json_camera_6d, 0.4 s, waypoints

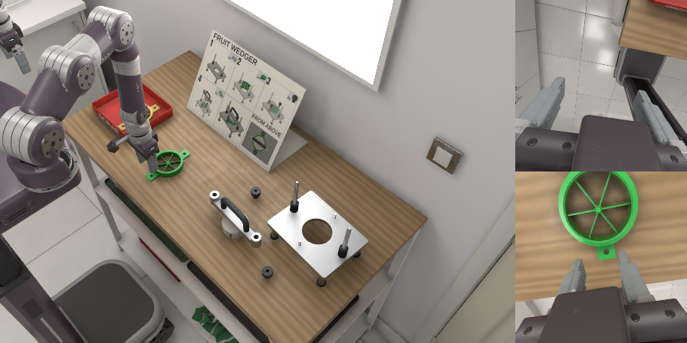R -343 -26 1521, 0 62 78, 70 56 -44, 46. L -755 -347 1525, -1 62 78, 70 56 -44, 94. Base. Camera 2129, 0 -63 -78
{"right": {"position": [-0.343, -0.026, 1.521], "rotation": [0.713, -0.548, 0.438, 0.701, 0.558, -0.444], "gripper": 0.046}, "left": {"position": [-0.755, -0.347, 1.525], "rotation": [0.711, -0.548, 0.440, 0.703, 0.561, -0.437], "gripper": 0.094}, "base": [0.000, 0.000, 0.000]}

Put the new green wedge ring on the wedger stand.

{"right": {"position": [-0.341, 0.010, 1.550], "rotation": [0.719, -0.541, 0.437, 0.695, 0.561, -0.449], "gripper": 0.041}, "left": {"position": [-0.755, -0.347, 1.526], "rotation": [0.711, -0.548, 0.440, 0.703, 0.561, -0.437], "gripper": 0.094}, "base": [0.000, 0.000, 0.000]}
